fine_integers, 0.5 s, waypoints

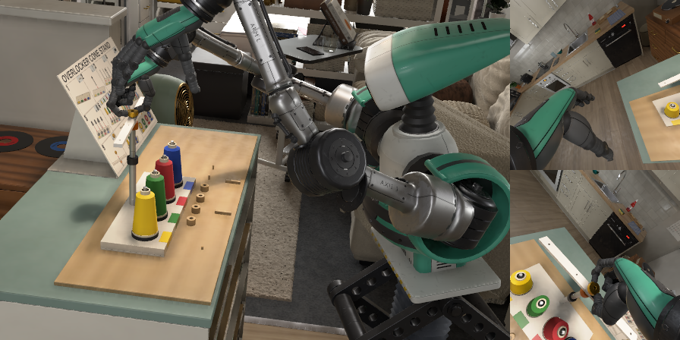R 637 -227 1108, 0 1 -100, 100 10 0, 3, tips 8 33 107, 26 60 107, 7 44 70, -10 42 63, -22 40 57. L 584 120 1296, 0 -1 -100, -100 0 0, 96, tips 15 12 123, 21 -106 124, 4 -106 125, -13 -107 122, -28 -104 102. Base. Camera 602 1126 1627, -17 -89 -43, -99 15 8
63684,-22744,110773,-21046,-23231,-41,348,828,3340,10704,2597,5964,10700,655,4412,7031,-956,4162,6256,-2158,4028,5662,58423,12035,129615,22214,-22195,101,9600,1508,1201,12308,2108,-10566,12423,399,-10621,12529,-1252,-10689,12155,-2813,-10438,10221,0,0,0

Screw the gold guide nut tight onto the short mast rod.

63659,-22714,110746,-21046,-23232,-35,0,1959,3864,10332,1932,5384,10321,657,4414,7052,-956,4162,6356,-2138,4030,5673,58401,12050,129622,22214,-22194,104,9600,1508,1201,12308,2108,-10565,12424,399,-10619,12530,-1253,-10691,12154,-2813,-10437,10222,-5,0,1
